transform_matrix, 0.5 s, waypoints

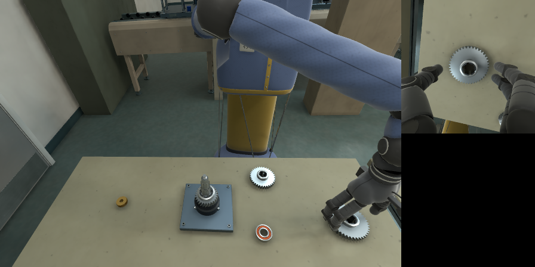R 775 282 49, 2 2 -100, 38 -92 -1, 112, tips 0 -68 176, 15 66 178, -15 67 178. Base. Camera 1139 -41 649, -72 -19 -67, -19 98 -7
matrix: 0.925 0.381 0.015 0.775 0.380 -0.925 0.020 0.282 0.022 -0.013 -1.000 0.049; gripper: 0.112; thumb: 0.000 -0.068 0.176; index: 0.015 0.066 0.178; middle: -0.015 0.067 0.178
base: 0.000 0.000 0.000

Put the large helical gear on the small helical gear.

matrix: 0.924 0.381 -0.003 0.776 0.381 -0.924 0.000 0.282 -0.003 -0.001 -1.000 0.022; index: 0.015 0.067 0.178
